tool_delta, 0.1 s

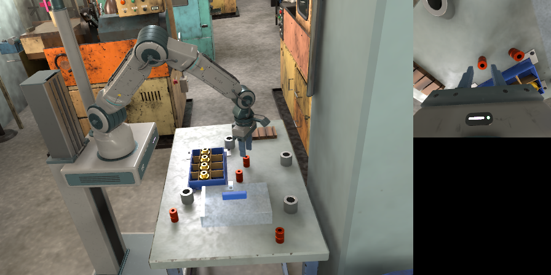R 69 723 1065, 0 100 0, -52 0 -85, 41. Base. Camera 796, -6 52 85, 99 11 0

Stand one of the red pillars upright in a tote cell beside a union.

R500501502500500500500 B500500500
